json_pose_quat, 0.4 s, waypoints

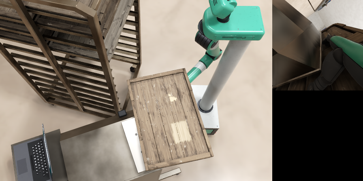R 295 357 1034, 71 58 41, -61 79 -6, 119, tips 27 -44 130, 30 160 130, 12 161 130. Camera 434 1003 2758, 5 -43 -90, -100 -4 -4
{"arm": {"position": [0.295, 0.357, 1.034], "rotation": [0.798, -0.199, 0.507, 0.257], "gripper": 0.119, "thumb": [0.027, -0.044, 0.130], "index": [0.030, 0.160, 0.130], "middle": [0.012, 0.161, 0.130]}}

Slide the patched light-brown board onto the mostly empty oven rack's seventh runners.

{"arm": {"position": [0.287, 0.342, 1.042], "rotation": [0.817, -0.158, 0.518, 0.199], "thumb": [0.017, -0.045, 0.129], "index": [0.030, 0.159, 0.131], "middle": [0.005, 0.159, 0.132]}}
